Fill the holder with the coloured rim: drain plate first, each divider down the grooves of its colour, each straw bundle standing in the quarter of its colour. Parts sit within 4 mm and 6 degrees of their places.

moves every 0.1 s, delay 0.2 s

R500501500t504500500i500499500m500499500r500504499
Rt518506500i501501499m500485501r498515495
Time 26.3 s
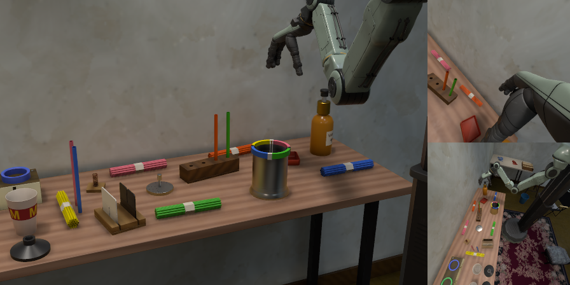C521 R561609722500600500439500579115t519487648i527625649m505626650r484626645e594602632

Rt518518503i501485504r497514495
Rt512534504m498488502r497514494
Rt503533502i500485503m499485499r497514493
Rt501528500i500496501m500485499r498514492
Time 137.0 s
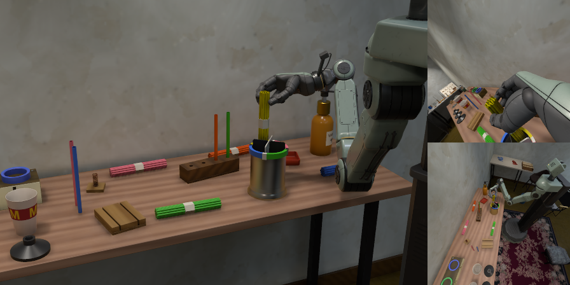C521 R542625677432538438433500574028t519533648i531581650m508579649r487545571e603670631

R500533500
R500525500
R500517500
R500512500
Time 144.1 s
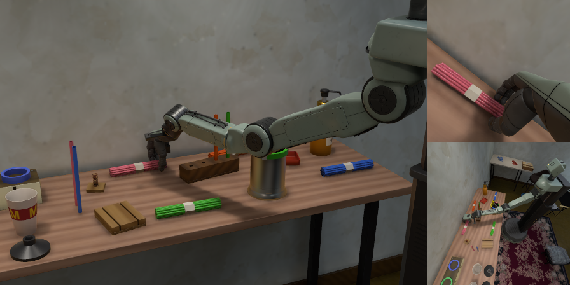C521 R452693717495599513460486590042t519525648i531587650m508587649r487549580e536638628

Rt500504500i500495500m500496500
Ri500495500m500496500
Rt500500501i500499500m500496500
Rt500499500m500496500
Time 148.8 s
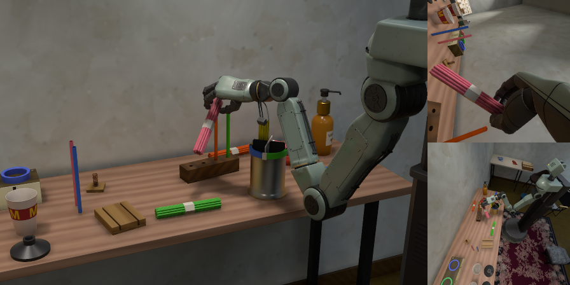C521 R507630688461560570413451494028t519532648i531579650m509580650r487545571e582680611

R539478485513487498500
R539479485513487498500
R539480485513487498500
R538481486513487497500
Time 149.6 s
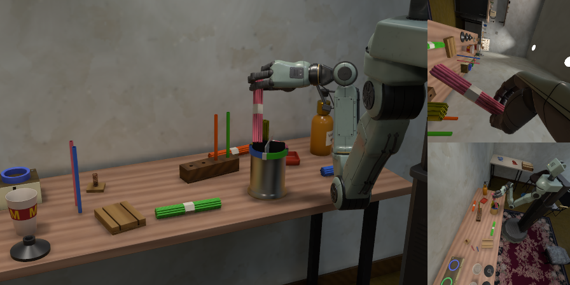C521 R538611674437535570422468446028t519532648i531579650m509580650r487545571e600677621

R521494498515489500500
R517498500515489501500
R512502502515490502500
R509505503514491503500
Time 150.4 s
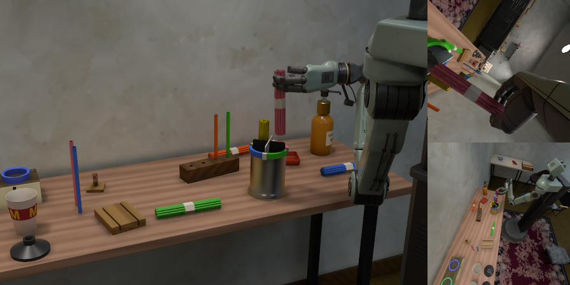C521 R552606671417504556444498417028t519532648i531579650m509580650r487545571e611675623

hold
R500501500500500500500
hold
hold
R500508500500499502500
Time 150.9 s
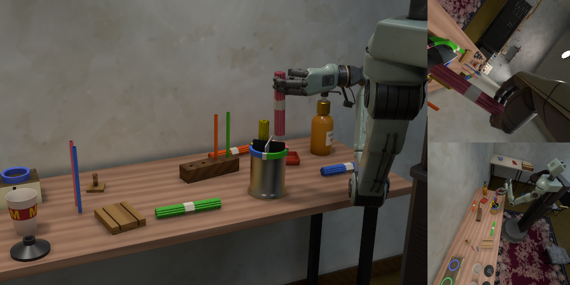C521 R552607671416502555445501416028t519532648i531579650m509580650r487545571e611676622

R500516500499499503500
R500525500499500502500
R500533500500500501500
R500538500
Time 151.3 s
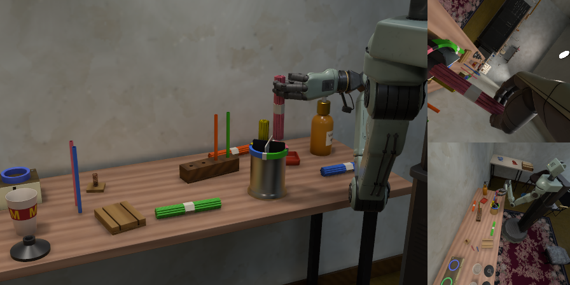C521 R552612671416500554446498416028t519532648i531579650m509580650r487545571e610678618

R500539500
R500539500
R500539500
R500536500
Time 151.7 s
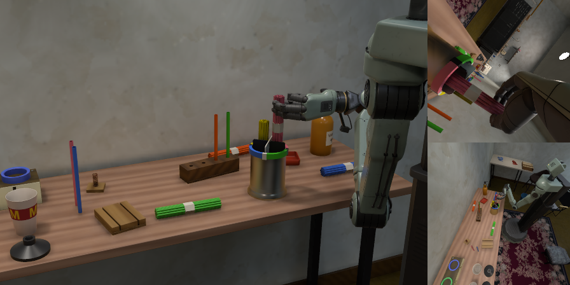C521 R552630671416499554446498416028t519532648i531579650m509580650r487545571e608685603

R500532500
R500524500
R500517500
R500513500
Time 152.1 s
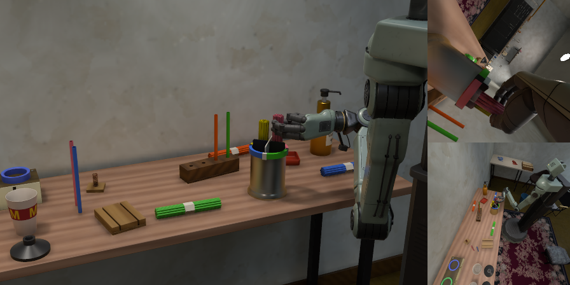C521 R552644671416499554446498416028t519532648i531579650m509580650r487545571e607688595

R500510500
R500506500
hold
hold
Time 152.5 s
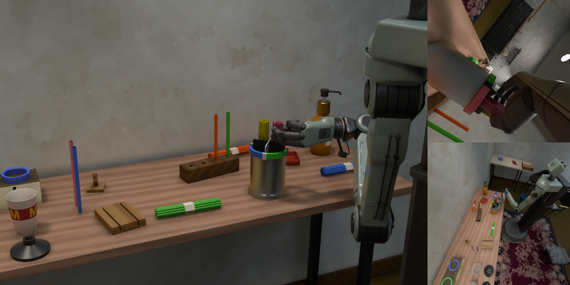C521 R552648671416499554446498416028t518532648i531579650m508580650r487545571e607688593

Rt499493500i500504500m500504500
Rt499491500i500503500m501503499
Rt499490500i500503500m501503499
Rt499494500i499504500m500505500
Rt500499500i498503500m498504501
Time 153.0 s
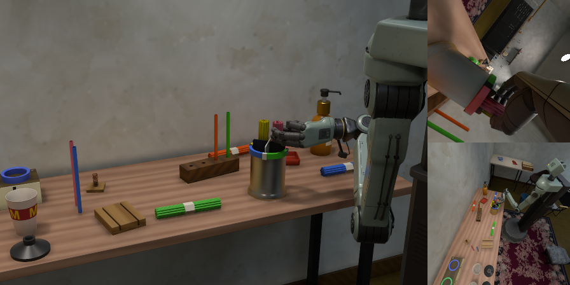C521 R552648671416500554446498416034t517528648i531581650m509582649r487545571e607688593

Rt500502500
Ri498501500m498501501
Rm498501500
hold
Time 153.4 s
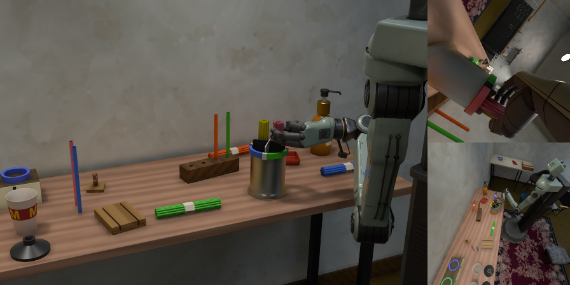C521 R552648671416500554446498416043t517523648i529584650m508586650r487545571e607688593

Rm499500500
hold
hold
hold
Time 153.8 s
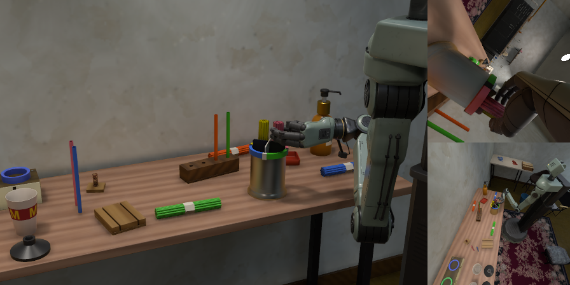C521 R552648671416500554446498416042t517524648i528585650m506587650r487545571e607688593

hold
hold
R505496497t503500501i503503500m503501500r500503509
R510489494
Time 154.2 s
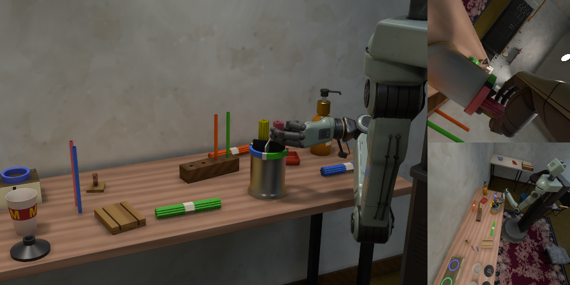C521 R552648671416500554446498416042t517524648i528585650m505587650r487545571e607688593

R513485491499501500500
R513483491497502500500
R507482493493504500500
R500483496489506501500
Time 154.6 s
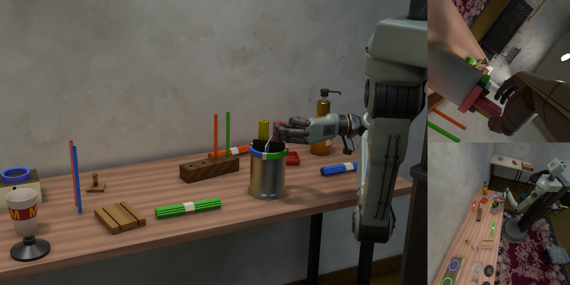C521 R556644668416500555445498416044t520524649i530588650m508588650r487548579e608688593

R493484500487508501500
R488485502486509500500
R485485503485509500500
R483486504485509500500
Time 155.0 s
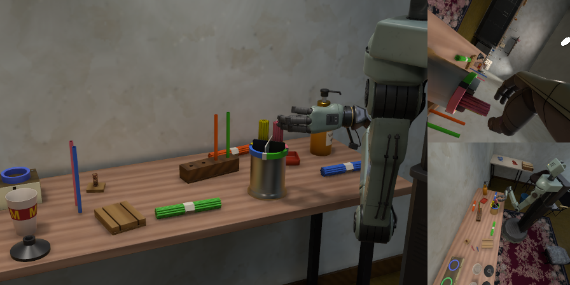C521 R556635667423511563437483425044t520524649i531588650m508588650r487548580e608688594

R480488504485509501500
R479489505485509501500
R479491505485509500500
R478492505485509500500
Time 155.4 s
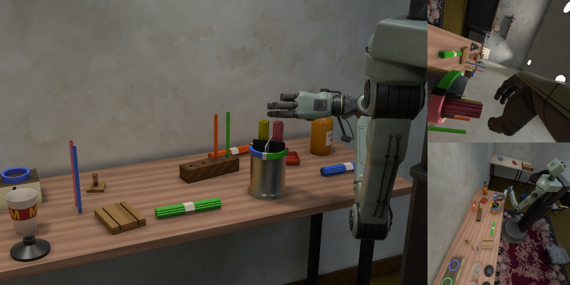C521 R548629669432527568427466441044t520524649i531588650m508588650r487548580e605687597

R476494505485510501500
R476497504485510501500
R476500503485509501500
R475503502485509501500
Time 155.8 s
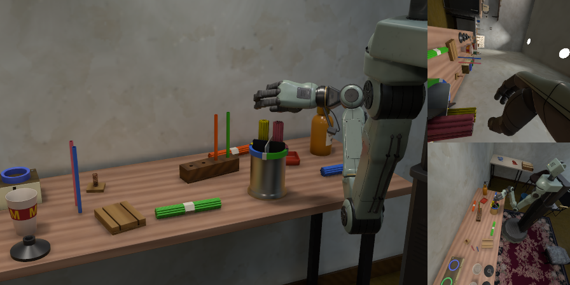C521 R540627672441541569420455459044t520524649i531588650m508588650r487548580e602686601

R474507500485509500500
R475510498486510500500
R476515496486510501500
R476519494485510501500
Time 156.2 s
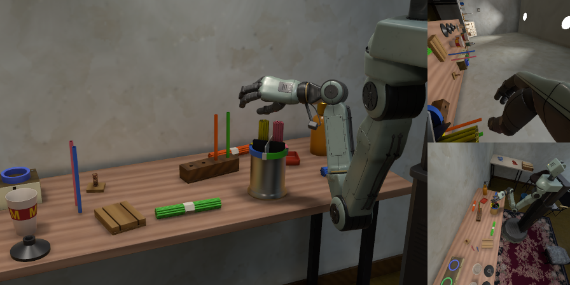C521 R528628673452559565416447486044t520524649i531588650m508588650r487548580e593684604

R478522492485511500500
R480523490486511500500
R483523487487511500500
R486524486487511500500
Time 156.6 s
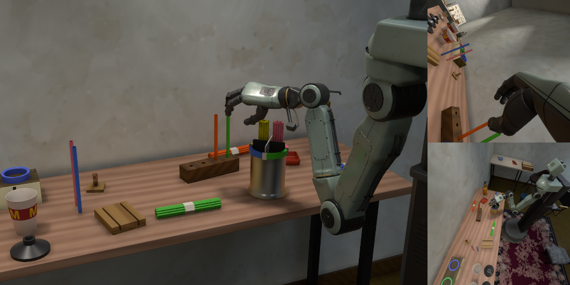C521 R519636670460571558417445509044t520524649i531588650m508588650r487548580e588685600

R487523486487511500500
R488523485487512500500
R489523484487512500500
R489523484487512500500
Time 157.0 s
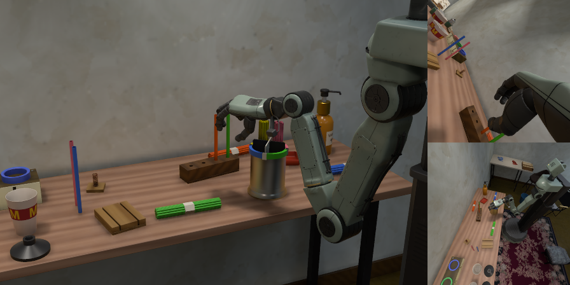C521 R513646664469582548421449534044t520524649i531588650m508588650r487548580e585687593

R489523484487512500500
R489524484486512499500
R489524484486512499500
R489524484487512500500
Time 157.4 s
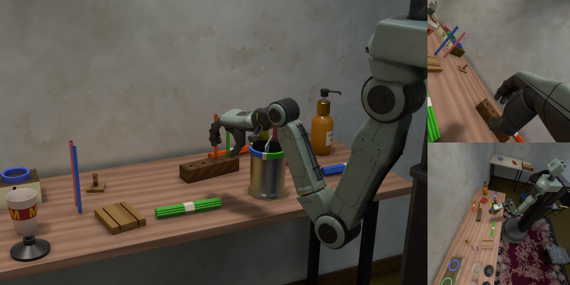C521 R508656656477590536430459558044t520524649i531588650m508588650r487548580e583687587

R490524484487511500500
R490524485487511500500
R490524486486512500500
R491524487486512500500
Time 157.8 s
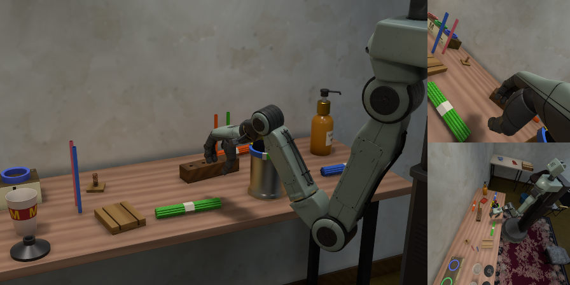C521 R503668648482597518445475579044t520524649i531588650m508588650r487548580e579687584

R492523490487511500500
R494521493488510500500
R496516495491507500500
R498511498494505500500
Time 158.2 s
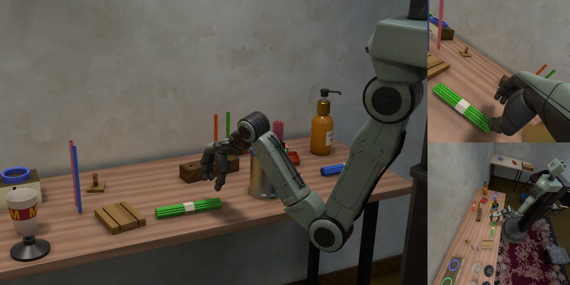C521 R499678642484599503459491591044t520524649i531588650m508588650r487548580e577687584

R500506500
hold
hold
hold
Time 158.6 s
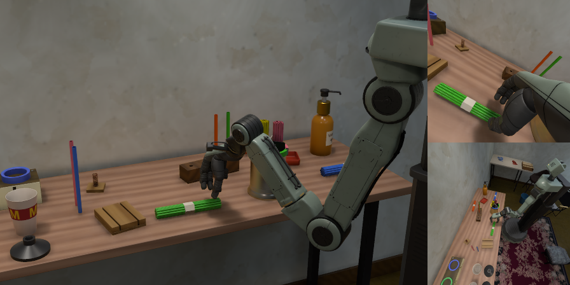C521 R498683641483598494466500594044t520524649i531588650m508588650r487548580e576687584

hold
R500508499499500499500
R500515498
R500519499
R500520500
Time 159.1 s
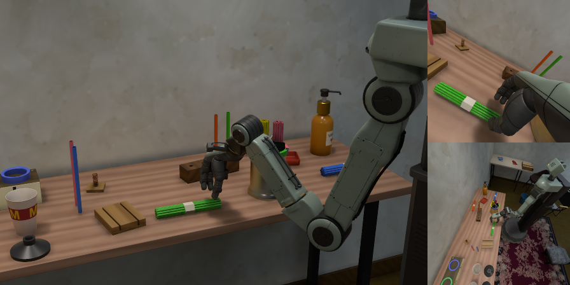C521 R498684640484598494466501594044t520524649i531588650m508588650r487548580e577687584

R500518500
R500513500
R500507500
hold
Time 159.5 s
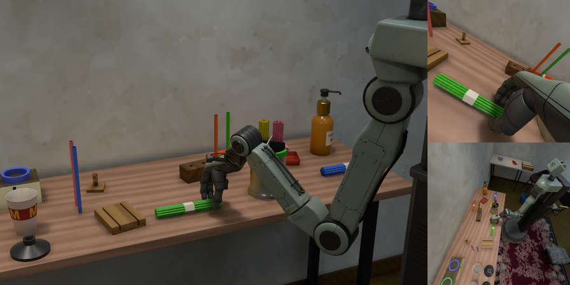C521 R498692640484599493466501594044t520524649i531588650m508588650r487548580e582688581

hold
Rt500503500i500498500m500498500
Rt500506500i500494500m500495500
Rm500495500
Rt500505500i500494500m500494500
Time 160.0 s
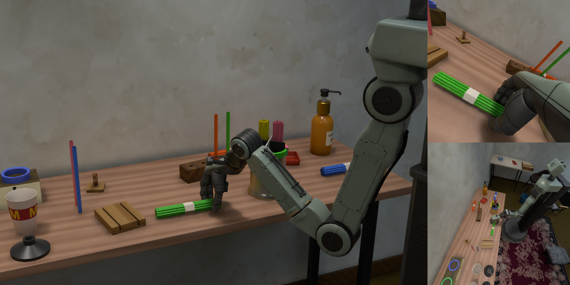C521 R498693640484599493466501594042t520526649i531587650m508587650r487548580e582688581

Rt500505500i500494500m500494500
Rt499500500i500494500m500494500
Rt500506499i500498499m500498499r500501499
Rt501512497i499496498m499497498r500500497
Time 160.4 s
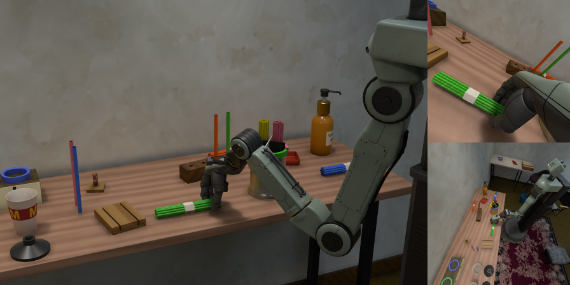C521 R498693640484599493466501594031t520530649i531580651m509580651r487548580e582688581

Rt501519495i499495498m499495497r500500496
Rt501516495
Rt501516496i499491498m500492497r500500496
hold
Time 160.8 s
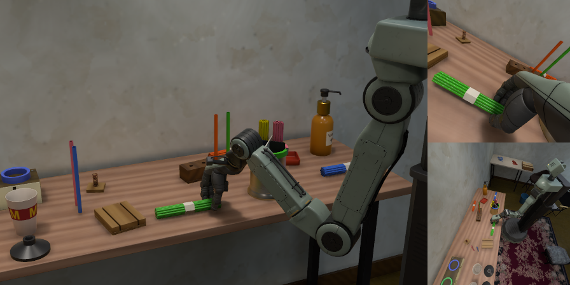C521 R498693640484599493466501594029t520532648i531580650m508581650r487548576e582688581

Rr500500497
Rr500498499
Ri499492498r500498499
Rr500498499
Rr500499498
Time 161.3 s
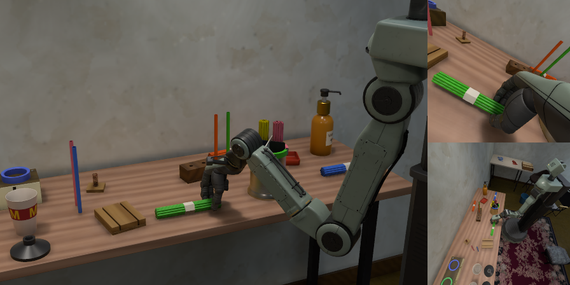C521 R498693640484598493466501594029t520531648i530580650m508580650r487546572e582688581

hold
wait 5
R500494500
R500486500502499499500
R502479501505499496500
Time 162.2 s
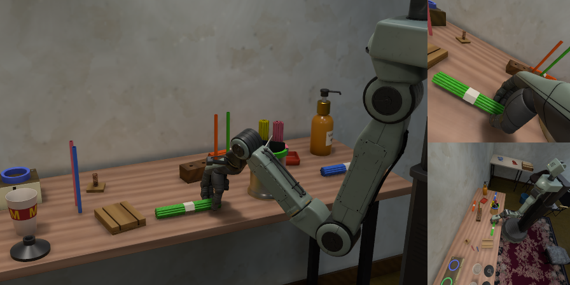C521 R498693640484599493466501594029t520531648i530580650m508580650r487546571e582688581

R504473503508499493500
R506468505511498491500
R508464507513497489500
R510463508513498488500
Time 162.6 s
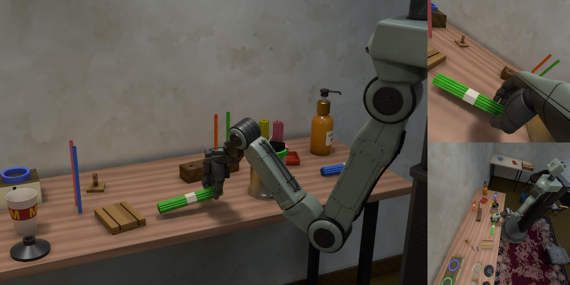C521 R500682642491600503464494593029t519531648i530580650m508580649r487546571e577687583

R511464508513498489500
R512464509513498488500
R514464510513498488500
R515464510513498488500
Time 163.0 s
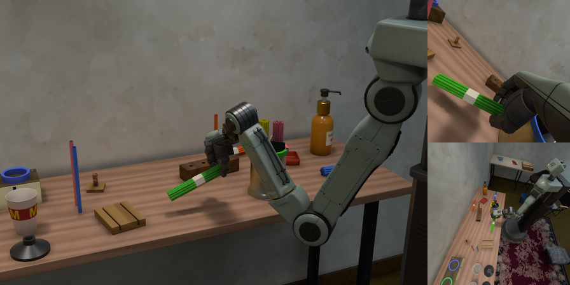C521 R505665646508597523459482590029t519531648i530580650m508580649r487546571e567683585

R516463510512498487500
R517460510511498487500
R517458509511498486500
R518459508510498485500
